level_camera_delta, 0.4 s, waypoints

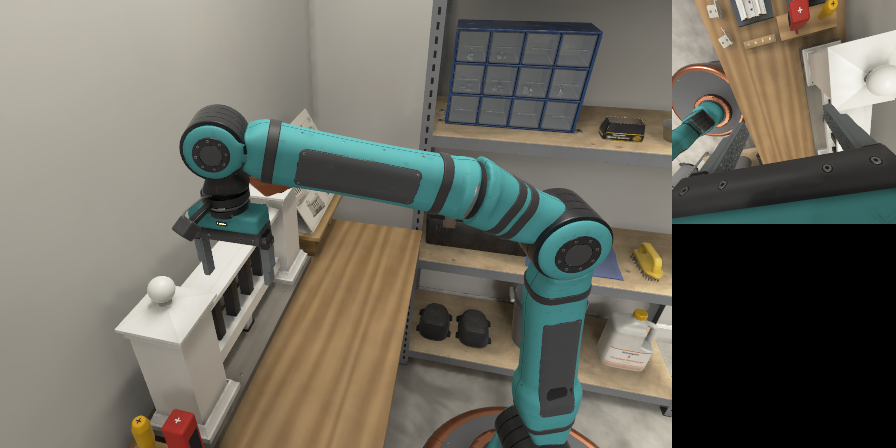R -165 458 569, 0 100 0, -97 0 25, 96. Base. Camera 1637, -1 54 84, 100 1 0

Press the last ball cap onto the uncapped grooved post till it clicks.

done
